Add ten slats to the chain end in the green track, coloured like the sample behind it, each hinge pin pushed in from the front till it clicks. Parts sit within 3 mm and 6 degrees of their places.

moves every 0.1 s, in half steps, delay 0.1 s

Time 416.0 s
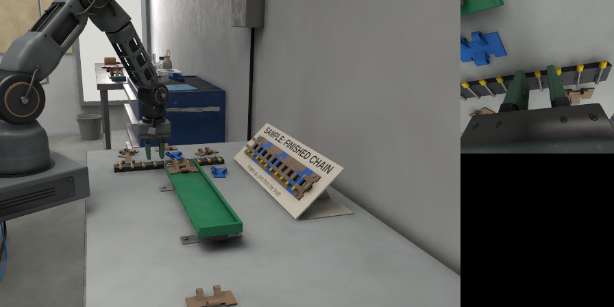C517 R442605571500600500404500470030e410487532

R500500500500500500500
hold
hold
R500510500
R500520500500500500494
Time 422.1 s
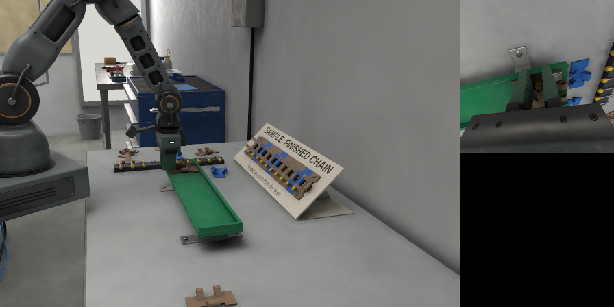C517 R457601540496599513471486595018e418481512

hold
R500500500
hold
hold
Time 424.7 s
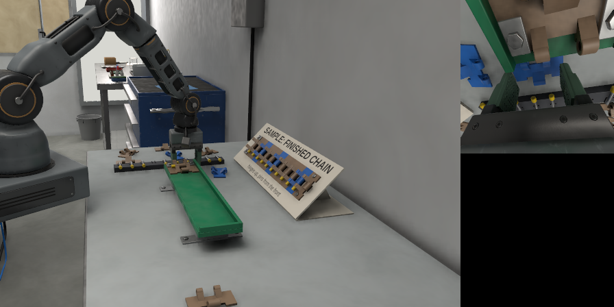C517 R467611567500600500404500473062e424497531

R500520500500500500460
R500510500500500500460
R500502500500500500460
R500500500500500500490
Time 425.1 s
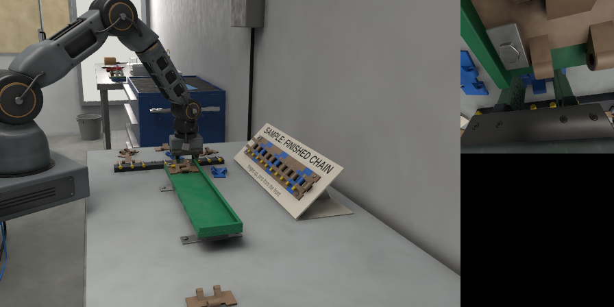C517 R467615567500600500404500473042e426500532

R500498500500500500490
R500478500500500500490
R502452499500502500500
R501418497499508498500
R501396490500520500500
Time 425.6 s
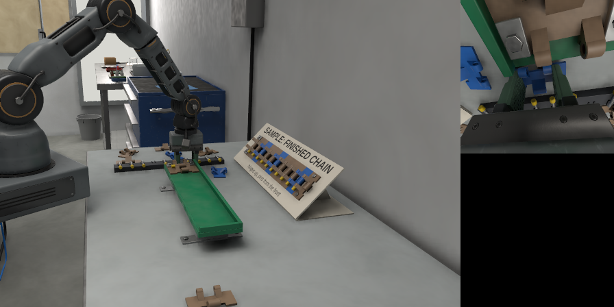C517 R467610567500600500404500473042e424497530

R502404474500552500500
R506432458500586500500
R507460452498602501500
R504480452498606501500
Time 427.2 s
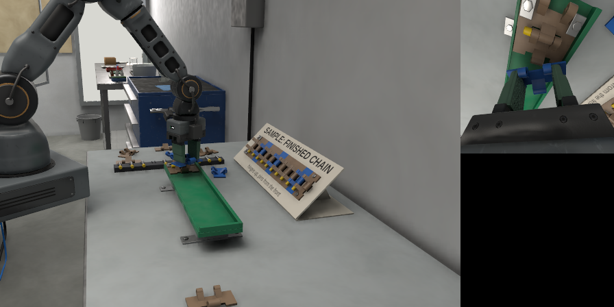C517 R471594531500600500575500566042e419481508

R502520477500550500500
R500518486500530500500
hold
R499504498499504498500
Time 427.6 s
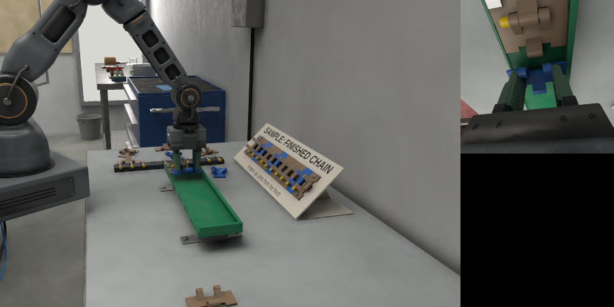C517 R471598525500600500595500531042e422482507

hold
R501500502500500500500
hold
hold
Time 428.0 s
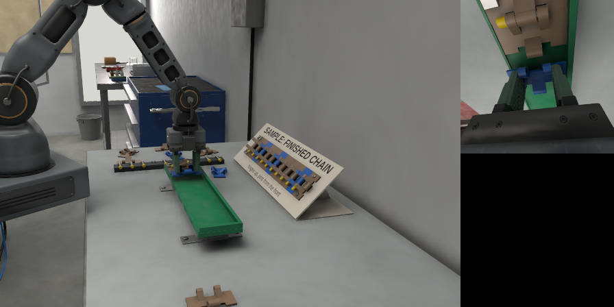C517 R471599525500600500596500529042e422482507

hold
hold
R501506502501502502500
R501512502
R502512506500500500500
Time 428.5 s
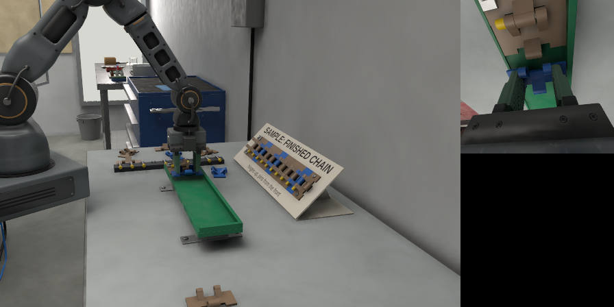C517 R471599526499600501596500528042e422483507

R503510508
R501508509
R499508510
R497506514
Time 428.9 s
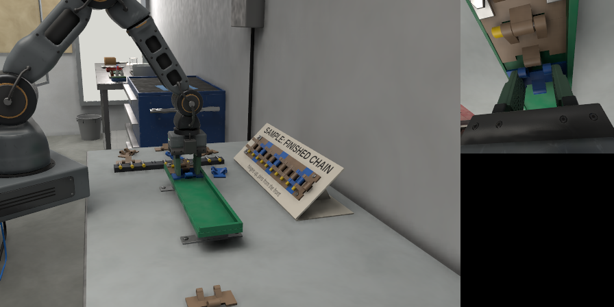C517 R471602527500600500596500529042e424484508

R495502515
R496502512
R498502508
hold
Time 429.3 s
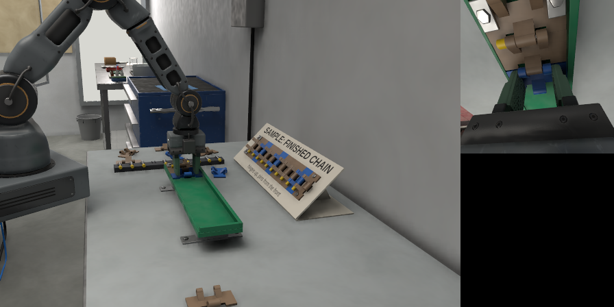C517 R471602529500600500596500528042e424484510

hold
hold
R500502500498500501511
hold
hold
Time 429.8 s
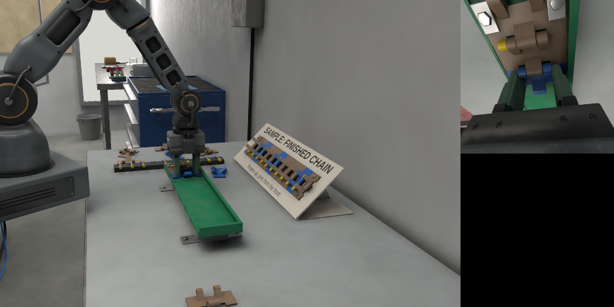C517 R470602530500600500596500528042e424485510

hold
hold
hold
R500488500
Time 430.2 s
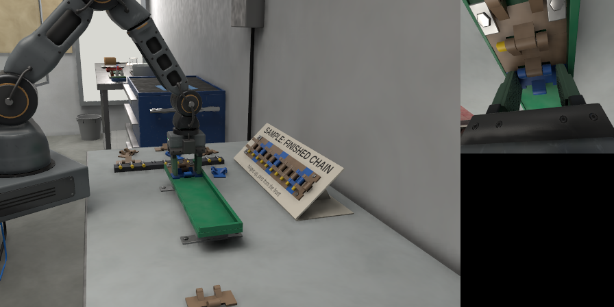C517 R470602530500600500596500528053e424485510

R502470499
R494462506500484500500
R482472517500458500500
R472482530500432500478
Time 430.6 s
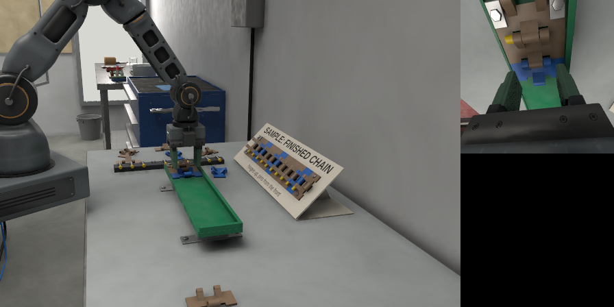C517 R470597531500600500593500536053e421482509

R465488538501412502500
R460490541501402502500
R459492544500398500500
R459496544500398500500
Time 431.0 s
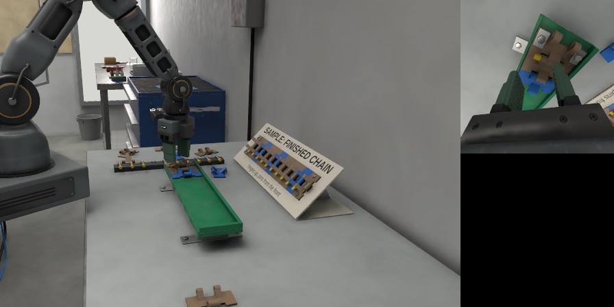C517 R462594539500600500552500585041e416480512

R459498544501398502500
R458498542501398502500
R458500542500398500500
R459502544500398500500
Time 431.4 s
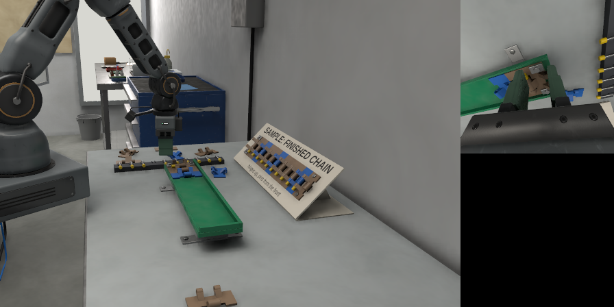C517 R453593548500600500479500598031e411478515

R459506544501398502500
R459508544501398502500
R458512542501398502500
R460516541501398502500
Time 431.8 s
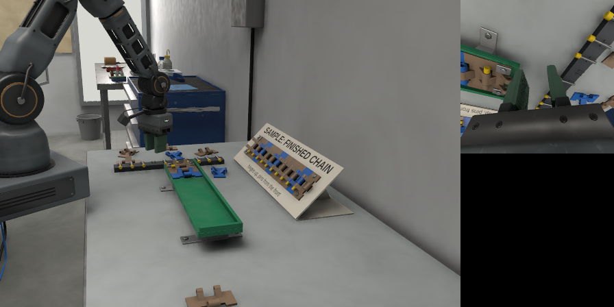C517 R444595557500600500418500557031e407478520

R461522543500400500500
R463530539502408499500
R469538533501422502500
R478540522501446502500
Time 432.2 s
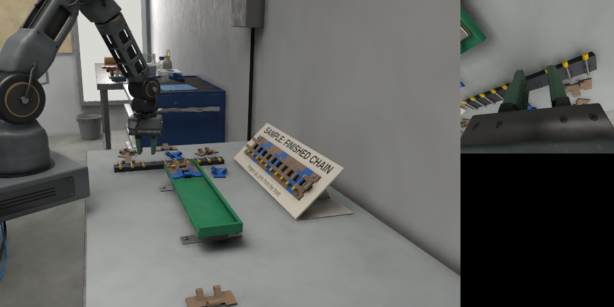C517 R436600566500600500400500490031e406481526

R490538514500470500500
R496526505500488500500
R500512500
hold
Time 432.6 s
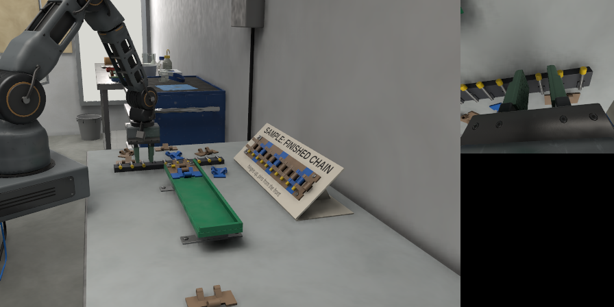C517 R434607568500600500405500470031e407485532

hold
hold
R500518500500500500493
R500532500502500499492
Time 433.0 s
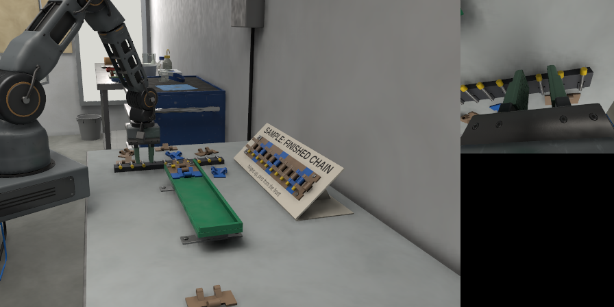C517 R434607568500600500404500471031e407485532

R500530500
R500516500
hold
R500500500500502500477
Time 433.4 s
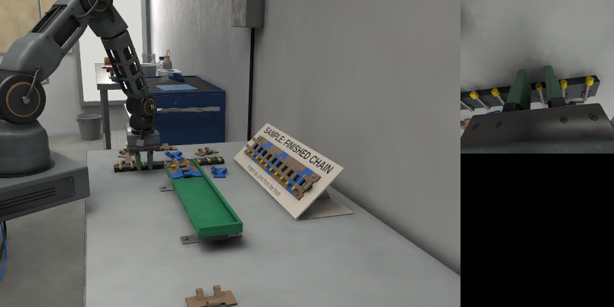C517 R434613568500600501404500471023e409489535

hold
hold
hold
hold
R502490499
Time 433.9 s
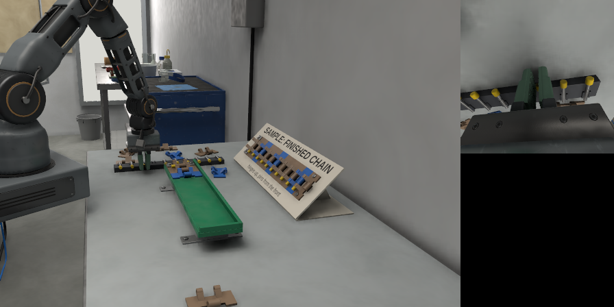C517 R434613568500600501404500471009e409489535

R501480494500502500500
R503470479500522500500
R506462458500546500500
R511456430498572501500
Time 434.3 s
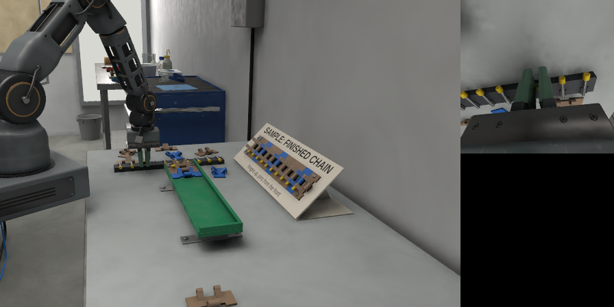C517 R434609566500600501403501477009e408486532

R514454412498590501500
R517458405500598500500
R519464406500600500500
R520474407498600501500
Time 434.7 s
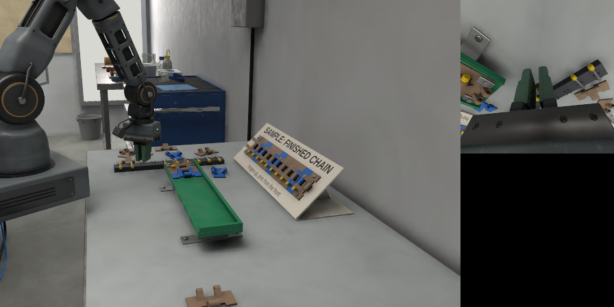C517 R437600549500600501407500537010e406477519

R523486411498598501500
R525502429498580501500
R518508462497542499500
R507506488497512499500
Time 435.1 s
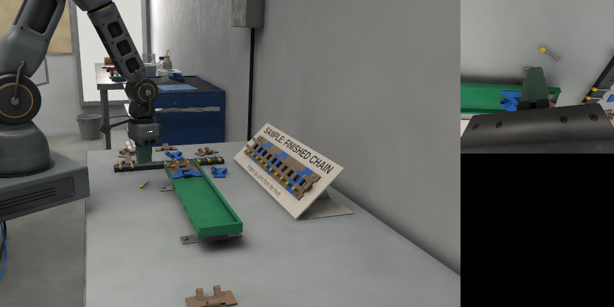C517 R442596531500600501452499588000e405473508

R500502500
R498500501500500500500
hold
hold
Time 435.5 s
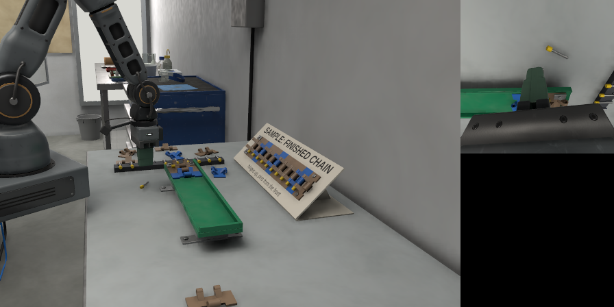C517 R442597530500600500457500590000e406474508

R496502501500486500530
R493508500498468501500
R487526502498440504500
R482544505498420504500
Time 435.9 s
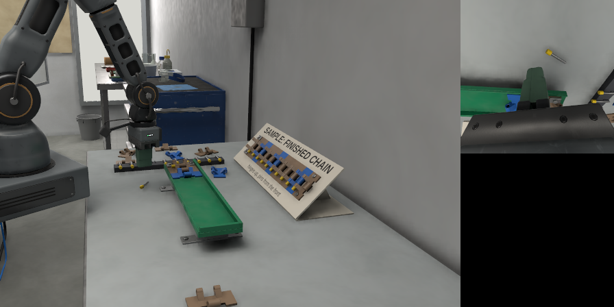C517 R441598530499600499443500582000e406474509

R482548505497418502500
R485544503497428502500
R488536501497448502500
R493528500498470501500
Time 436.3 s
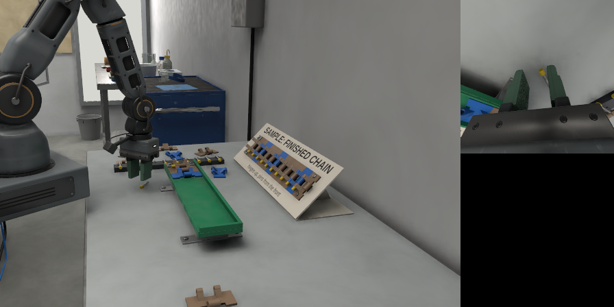C517 R438608531498600496408500539030e412479515

R498514501500486500500
hold
R500500500
hold
R500502500500500500494
R500516500500492500500
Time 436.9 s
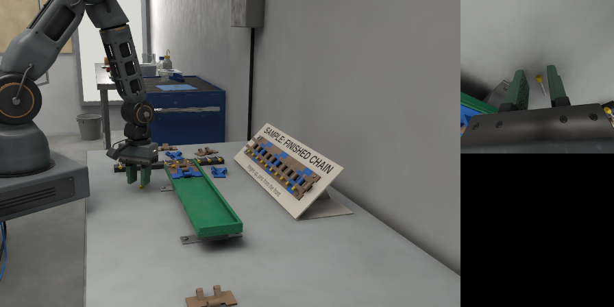C517 R437611531499600495405500530030e415481517

R502532499500486500492
R502530499
R501520497500498500478
R499508498
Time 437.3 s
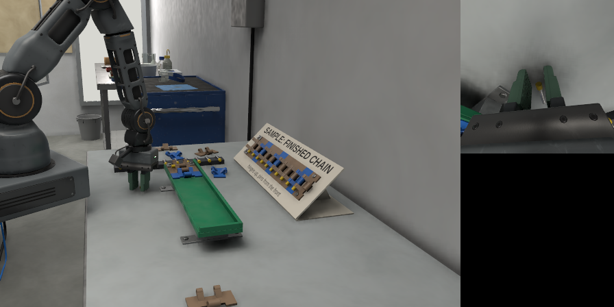C517 R437616531499600495403500524022e418485519

hold
hold
hold
R500496500
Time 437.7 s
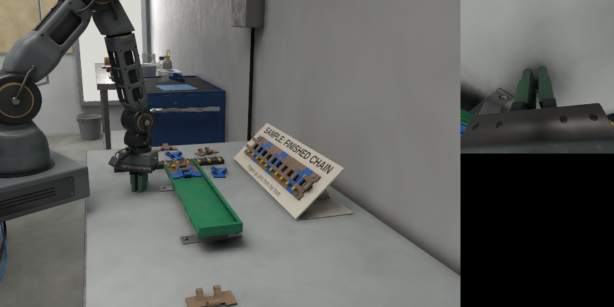C517 R437616531499600496403500524009e419485520

R500482500
R500460500500504500500
R503440498500514500500
R510430493502542499500
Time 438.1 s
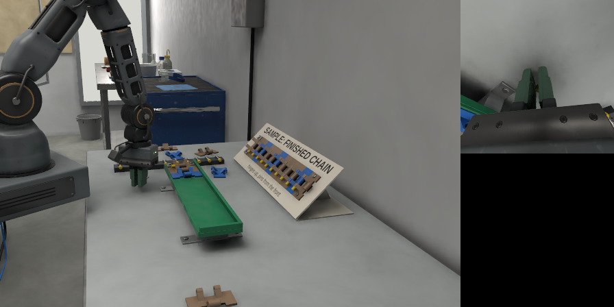C517 R437610531499600496403500526009e416482518

R519432490503572498500
R524456486503590498500
R524484486503592498500
R523506487503582498500
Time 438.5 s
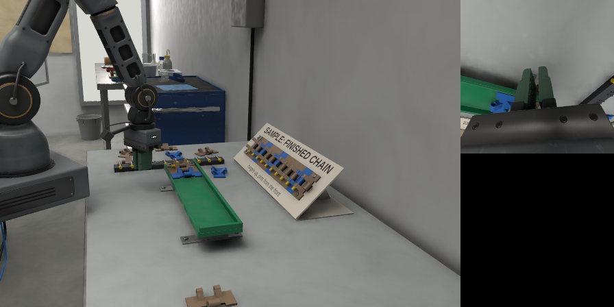C517 R441599528499600498430500572009e408475509

R522514490501570497500
R521516496501548497500
R519516500501528497500
R514510503500512500500
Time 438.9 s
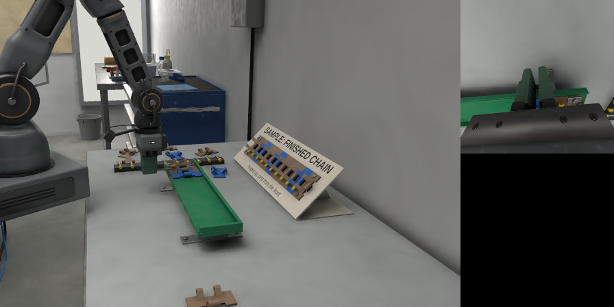C517 R446602527500600500468500595009e411476509

R508504502500504500500
R508500502
R508498502
R509500503
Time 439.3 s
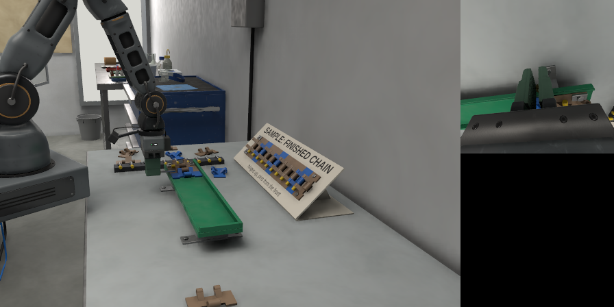C517 R448603527500600500472500596009e413478509

R509500503
R509500503
R508500502
hold
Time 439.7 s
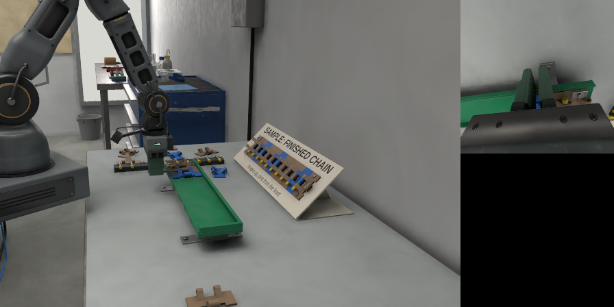C517 R450603528500600500471500596009e414478509

hold
hold
R507500503
R516500506
R523500506
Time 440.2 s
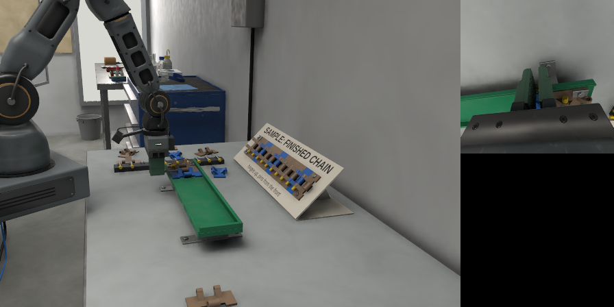C517 R451603528500600500471500596009e415478510

R526500507
R532500508
R533500510
R534498511
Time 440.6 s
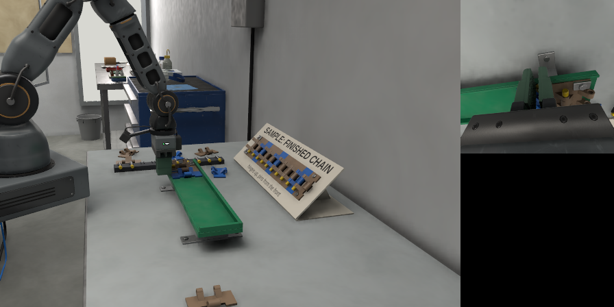C517 R455603529499600500471500596009e417480510

R533500510
R520500506
hold
hold
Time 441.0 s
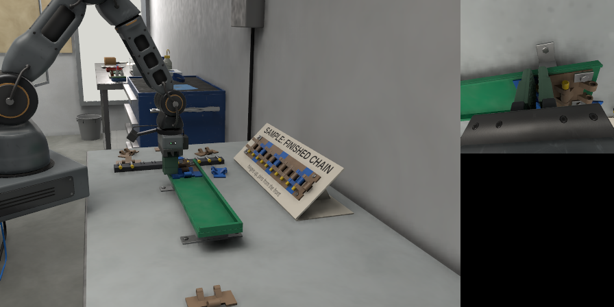C517 R459603530499600500471500596009e419482511

hold
R507500503
R503500501501500497510
R500500500501500497509
hold
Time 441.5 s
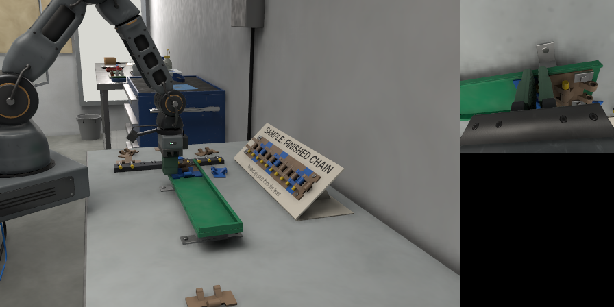C517 R459603530499600500471500596009e419481511

hold
hold
hold
R500498500500500500515
R500488500
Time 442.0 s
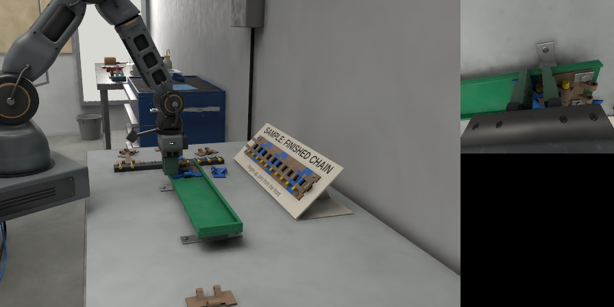C517 R459603530500600500471500596018e419481511

R500478500
hold
R500494500
hold
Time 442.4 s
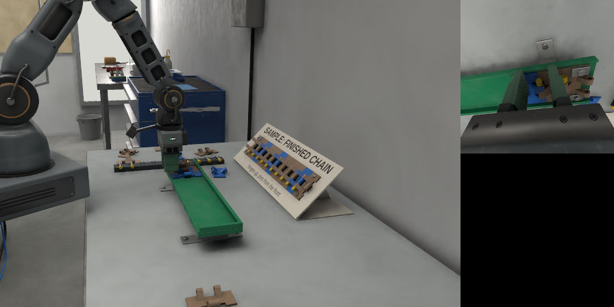C517 R459600530500600500471500596033e417480510

hold
hold
hold
R494488509500494500530
R482478524500484500500
